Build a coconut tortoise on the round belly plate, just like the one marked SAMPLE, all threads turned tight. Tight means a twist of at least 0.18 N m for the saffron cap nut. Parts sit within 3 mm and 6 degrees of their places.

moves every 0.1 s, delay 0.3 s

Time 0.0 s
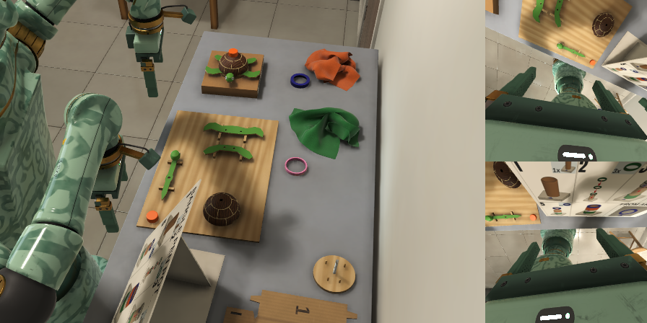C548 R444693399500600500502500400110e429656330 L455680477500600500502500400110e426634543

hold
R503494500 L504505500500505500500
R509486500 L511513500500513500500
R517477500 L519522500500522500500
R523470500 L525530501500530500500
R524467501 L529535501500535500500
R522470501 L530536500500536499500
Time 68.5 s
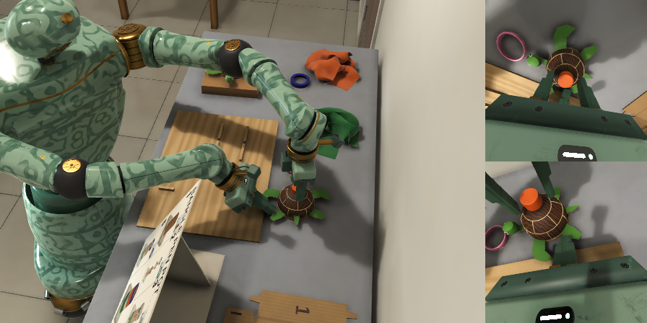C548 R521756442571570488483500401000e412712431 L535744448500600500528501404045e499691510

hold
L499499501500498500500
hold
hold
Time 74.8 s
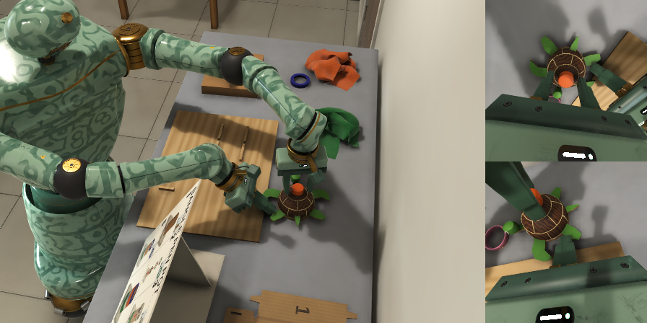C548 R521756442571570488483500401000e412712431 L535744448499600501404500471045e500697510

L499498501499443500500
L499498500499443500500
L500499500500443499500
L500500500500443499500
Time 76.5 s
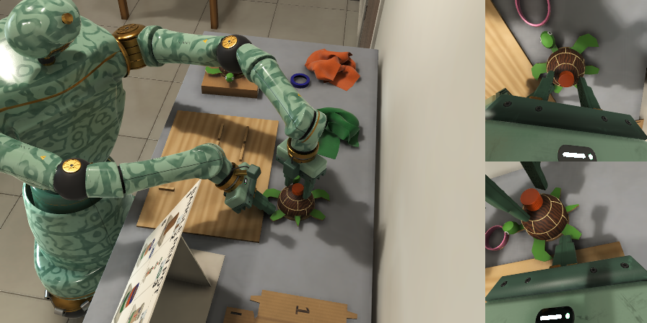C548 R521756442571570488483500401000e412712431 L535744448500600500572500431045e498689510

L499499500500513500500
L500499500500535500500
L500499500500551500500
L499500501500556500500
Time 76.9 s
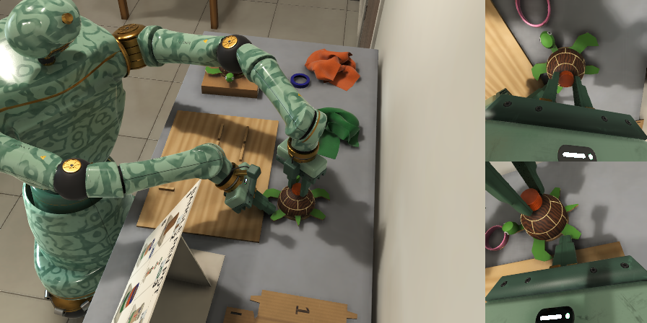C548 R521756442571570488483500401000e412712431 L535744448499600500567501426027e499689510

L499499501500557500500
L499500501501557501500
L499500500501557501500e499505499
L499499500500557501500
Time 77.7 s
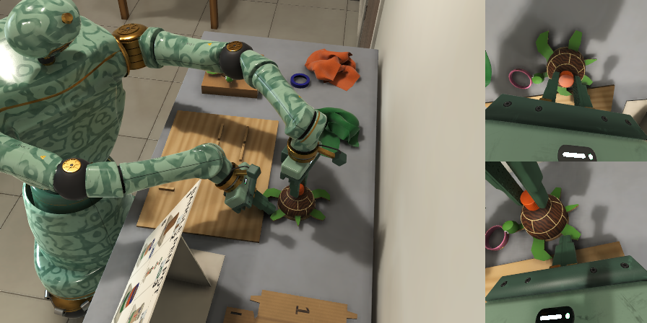C548 R521756442571570488483500401000e412712431 L535744448500600500423500436027e500696510

L499500500500557501500
L498500500500556501500
L499500500500557501500
L499500500500558501500e500504498
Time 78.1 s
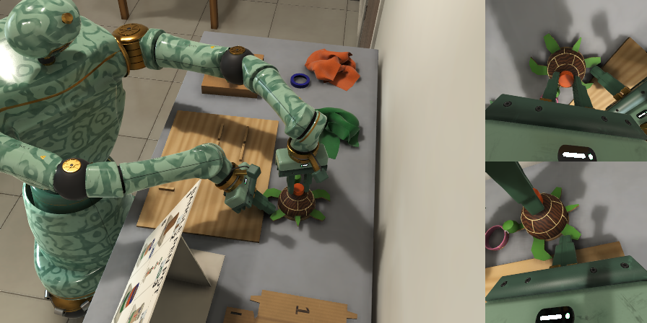C548 R521756442571570488483500401000e412712431 L535744448500600500401500515027e500699510

L499500500500557501500
L499500501501557500500
L499500501501557500500
L499500501501558501500
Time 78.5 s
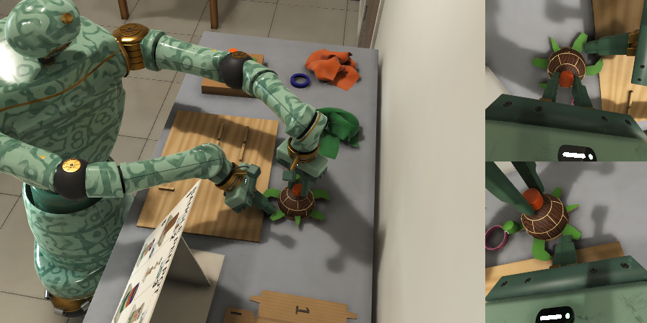C548 R521756442571570488483500401000e412712431 L535744448500600500436500577027e500702510

L499500500500557501500
L499500500500557500500
L499500500500558500500
L499500500501557500500
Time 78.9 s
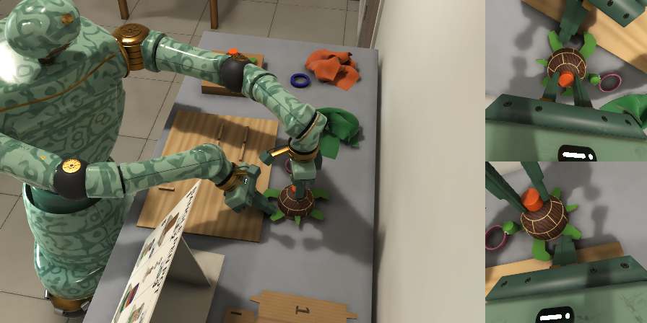C548 R521756442571570488483500401000e412712431 L535744448499600500524500597027e500705509

L499500501501557501500
L499500501500557501500
L499500500500545500519
L499499500500523500500
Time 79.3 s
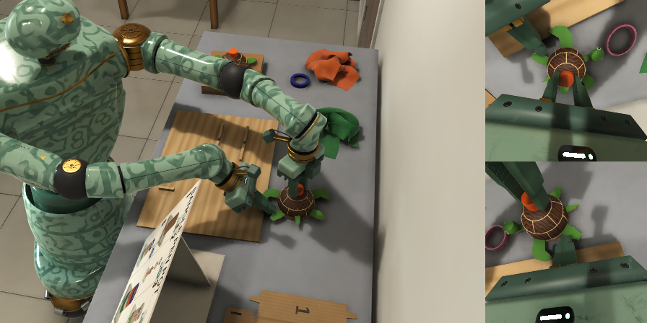C548 R521756442571570488483500401000e412712431 L535744448500600501588500547027e499708507

hold
hold
hold
hold
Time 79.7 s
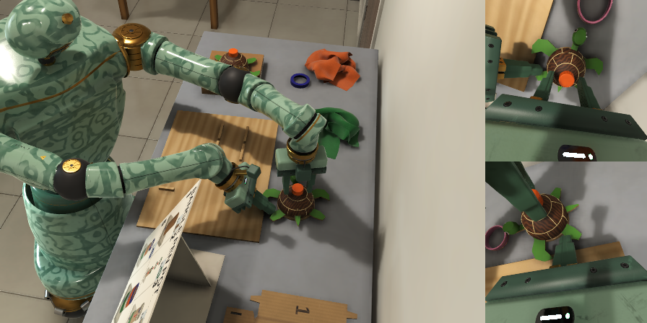C548 R521756442571570488483500401000e412712431 L535744448499600501600500508046e499710507

L500499500500477500500
L500499500500454499500
L500499501500443499500e503491505
L499500501500443499500
L499499501500443500500
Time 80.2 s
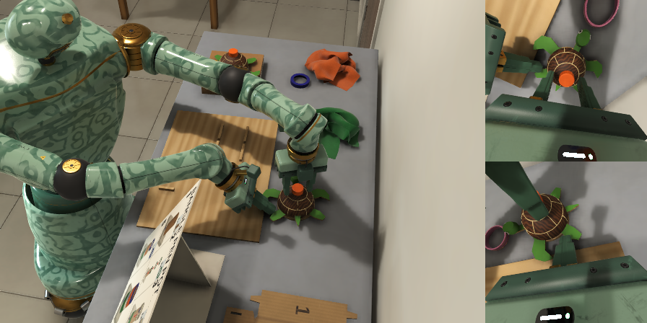C548 R521756442571570488483500401000e412712431 L535744448500600501588500548046e499708507

L500499501499443500500
L500499501499443499500
L499499500500443499500
L499499500500443500500
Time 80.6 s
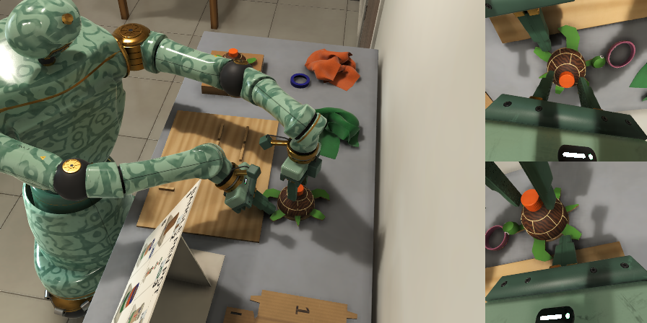C548 R521756442571570488483500401000e412712431 L535744448500600500523500597046e500705509

L500499500500443500500
L500499501500443500500
L499499501500443499500e501490501
L499499501500443499500
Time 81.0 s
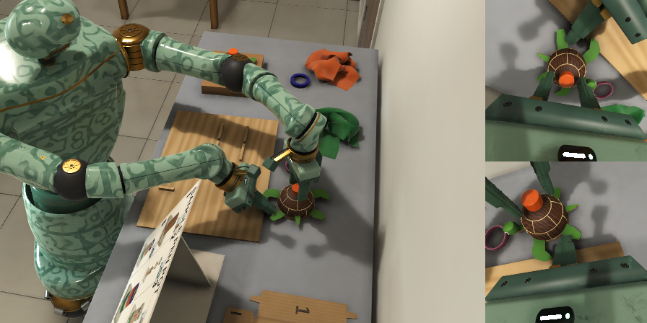C548 R521756442571570488483500401000e412712431 L535744448500600501452499588046e500703509

L500499501500443500500
L500499500499443500500
L499499500499443499500
L499498501500443499500
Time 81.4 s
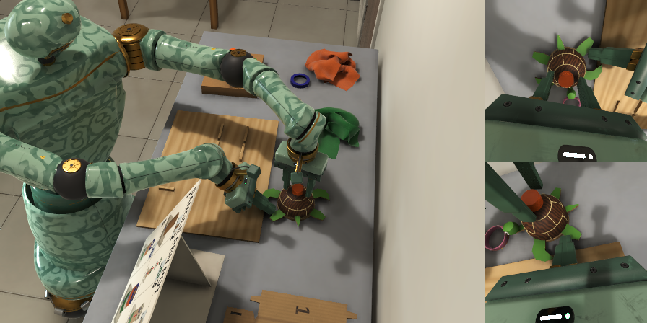C548 R521756442571570488483500401000e412712431 L535744448500600501403499523046e500699510

L499499501500443500500
L500499500500443500500e497489500
L500499501500443500500
L500498501499443500500
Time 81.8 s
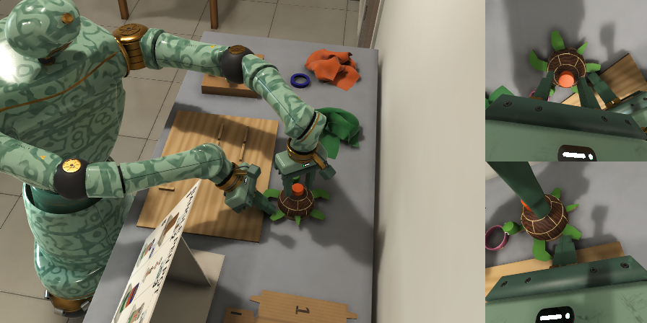C548 R521756442571570488483500401000e412712431 L535744448500600501418500443046e500697511

L499499500499444499500
L500499501500443499500
L499499500500443500500
L499499500500443500500
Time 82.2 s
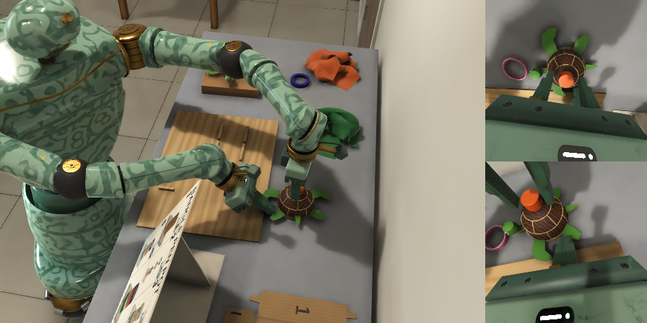C548 R521756442571570488483500401000e412712431 L535744448500600501497501400046e499693511

L499499501500447500500e497490499
L500499501500466499500
L500498501500487499500
hold
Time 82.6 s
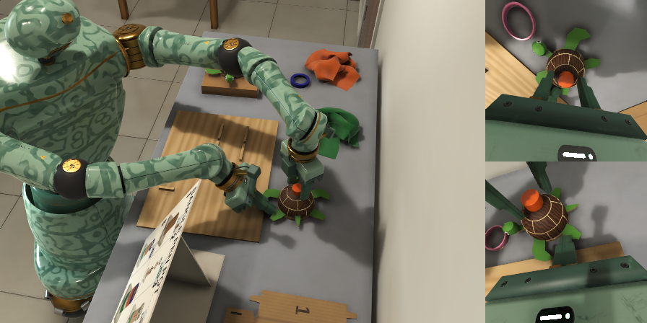C548 R521756442571570488483500401000e412712431 L535744448499600501564501423046e498690510

hold
L499500500500501500460
L499500499500504500460
L499499499500524500460
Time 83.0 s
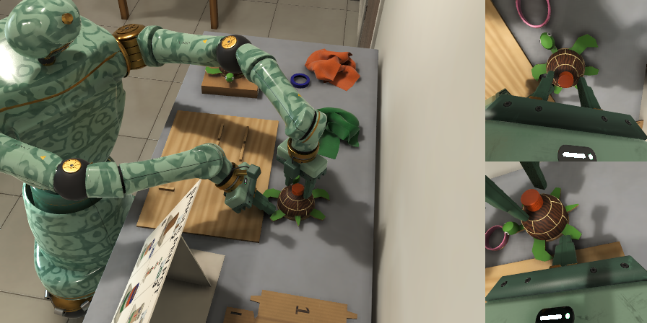C548 R521756442571570488483500401000e412712431 L536744448500600501572501431046e498689510

L499499500500545501500
L499499501500555501500
L499499501500557501500
L499499500500557501500
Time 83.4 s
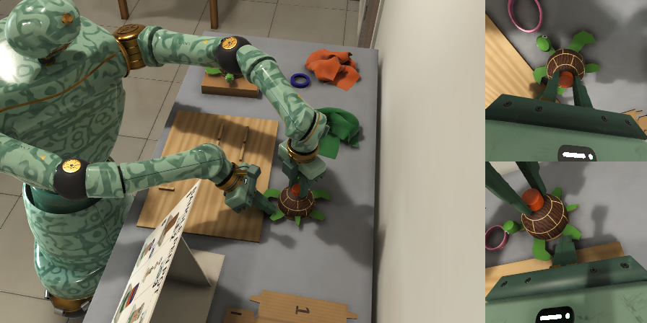C548 R521756442571570488483500401000e412712431 L535744448500600501536501407027e499690510

L499499500500557501500
L499499500500557501500
L499499501500558500500e502505500
L499499501500557500500
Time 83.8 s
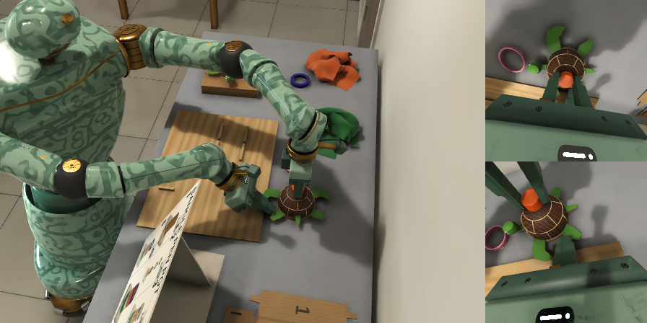C548 R521756442571570488483500401000e412712431 L535744448500600501465500406027e500694510

L499499501500557501500
L499500500500558501500
L499499500500557501500
L499499500500557500500
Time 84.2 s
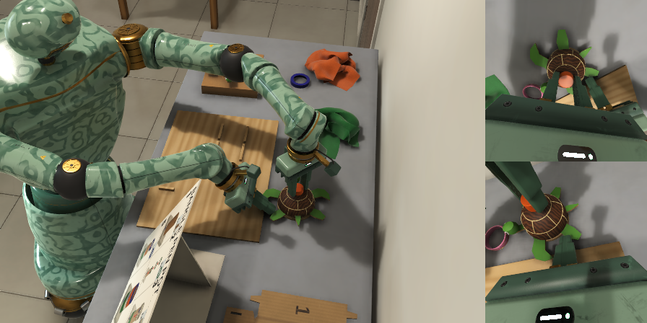C548 R521756442571570488483500401000e412712431 L535744448499600500404500473027e500697510

L499499501500557500500
L499499501500558501500e500504499
L499499500500557501500
L499499500501557501500
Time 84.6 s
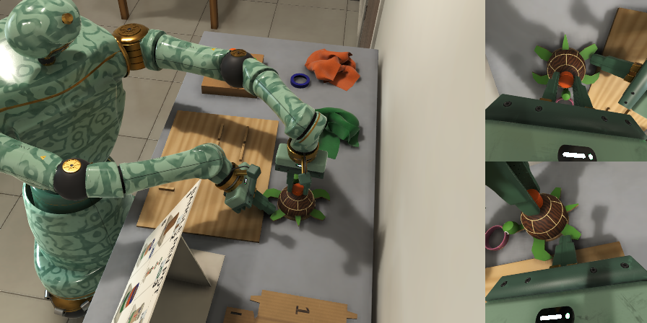C548 R521756442571570488483500401000e412712431 L535744448500600500410500545027e500701510

L499499500500557500500
L500500501500557500500
L500500501500557501500
L499499501501557501500
